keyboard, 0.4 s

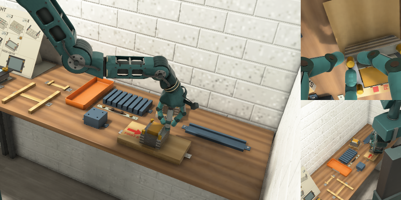R 134 711 1014, -3 100 -2, -94 -3 -35, 24, tips 0 -21 152, 17 10 153, -18 10 153. Base. Camera 794, 5 52 85, 100 -9 0

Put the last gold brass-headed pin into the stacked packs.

> r17 z12 thumb 0 -8 0 index 6 4 -1 middle -6 3 0
